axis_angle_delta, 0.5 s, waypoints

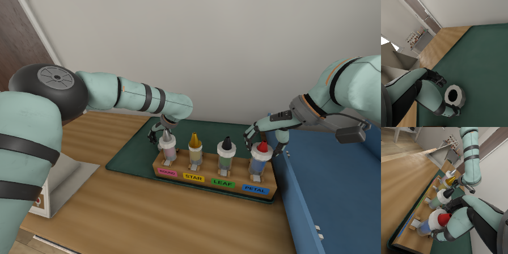R 513 -79 1012, 0 0 -100, 26 96 0, 43, tips 13 12 105, 18 68 105, 3 67 105. L 616 262 901, 0 0 -100, 0 -100 0, 58, tips 13 -4 105, 18 -75 105, 4 -75 106. Base. Head 14 21. Camera 222 23 1275, 79 23 -57, 24 -97 -6

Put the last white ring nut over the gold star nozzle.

right position: -0.1 0.0 0.0; rotation: 0.43 0.35 -0.83 0.8; gripper: 2.8; thumb: 0.1 1.2 -0.2; index: 0.0 -0.8 -0.1; middle: 0.1 -0.4 -0.1
left position: 0.0 0.0 -2.2; rotation: -0.02 -0.72 -0.70 0.2; gripper: 4.6; thumb: 0.0 -0.7 0.0; index: 0.0 0.8 0.0; middle: 0.0 0.8 0.0
base: 0.0 -0.1 0.0
head: -0.1 -0.1
